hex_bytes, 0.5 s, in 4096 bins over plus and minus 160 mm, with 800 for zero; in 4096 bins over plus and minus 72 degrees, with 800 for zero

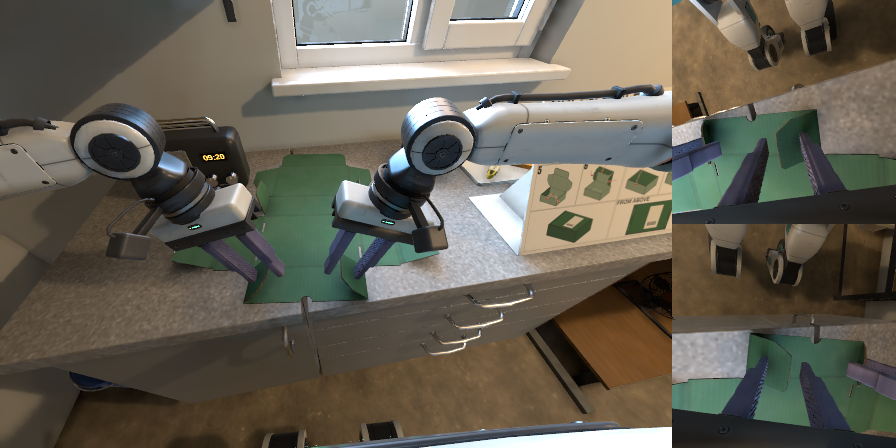R 15 358 227, -33 94 -1, -94 -33 -2, 46. L -127 359 221, 33 94 1, -94 33 -2, 45. Base. Head -5 47. Camera 407, 0 73 68, 100 0 0

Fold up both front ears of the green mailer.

83F5FE7949B17597E0FFF8469FB78D65375F820FFF800800800800800
